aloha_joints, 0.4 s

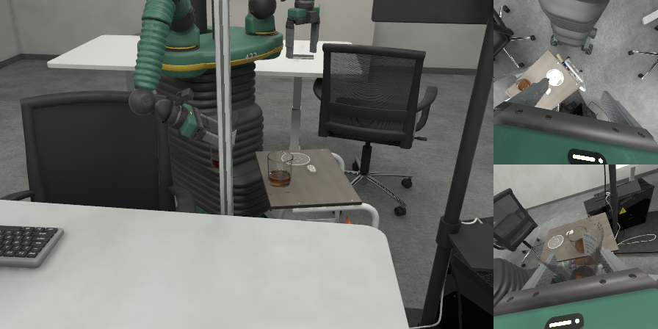R joints 40 63 -10 89 62 80 33, 465 -338 859, 34 80 -50, 87 -47 -16, 81. L joints 2 5 23 122 -2 53 22, 373 82 1026, 0 0 -100, 0 100 0, 110. Torso joints 637. Base. Camera 1429 -1143 1390, -66 61 -44, 68 74 0
[0.041, 0.086, 0.405, 2.127, -0.038, 0.930, 0.386, 1.00, 0.706, 1.102, -0.175, 1.561, 1.087, 1.393, 0.584, 0.74, 0.637, 0.000, 0.000, 0.000]

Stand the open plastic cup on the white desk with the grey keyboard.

[0.042, 0.087, 0.404, 2.127, -0.038, 0.930, 0.385, 1.00, 0.857, 1.094, -0.178, 1.489, 1.228, 1.344, 0.599, 0.71, 0.637, 0.000, 0.000, 0.000]
